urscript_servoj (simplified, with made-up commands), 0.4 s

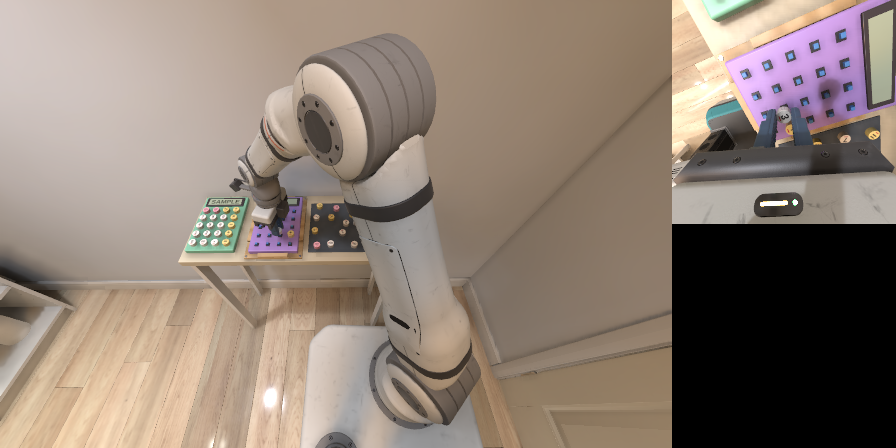R joints -43 24 111 0 44 -34, 417 338 65, 1 1 -100, 98 -22 0, 19. Torso joints 404. Camera -1 152 628, 62 2 -79, 3 -100 0
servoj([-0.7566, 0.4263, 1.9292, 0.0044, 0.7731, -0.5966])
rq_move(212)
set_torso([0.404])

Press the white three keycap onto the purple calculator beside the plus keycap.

servoj([-0.7541, 0.4346, 1.9314, 0.0048, 0.7628, -0.5967])
rq_move(235)
